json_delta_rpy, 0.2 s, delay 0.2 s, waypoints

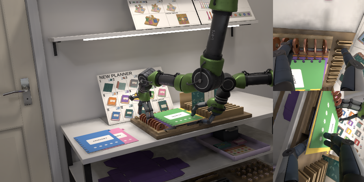R 380 150 836, 69 48 -55, 45 31 84, 27, tips 0 -22 145, 12 21 147, -12 21 146. L 569 345 836, 4 -1 -100, 100 -8 4, 126, tips 0 72 145, 12 -71 147, -12 -72 147. Base. Camera -796 1016 1295, 89 -41 -21, -43 -90 -8

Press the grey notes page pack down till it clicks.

{"right": {"position": {"x": 0.1, "y": 0.7, "z": 3.1}, "rotation": {"roll": -0.4, "pitch": -0.2, "yaw": 0.1}, "grip": 0.20, "thumb": {"thumb_x": 0.0, "thumb_y": 0.4, "thumb_z": 0.0}, "index": {"index_x": 0.0, "index_y": 0.1, "index_z": -0.1}, "middle": {"middle_x": 0.0, "middle_y": 0.1, "middle_z": 0.0}}, "left": {"position": {"x": 1.0, "y": 0.2, "z": 0.0}, "rotation": {"roll": 0.5, "pitch": -0.1, "yaw": 0.0}, "thumb": {"thumb_x": 0.0, "thumb_y": -0.1, "thumb_z": 0.1}, "middle": {"middle_x": 0.0, "middle_y": 0.6, "middle_z": -0.5}}, "base": {"forward": 0.0, "left": -0.1, "turn_left": 0.0}}
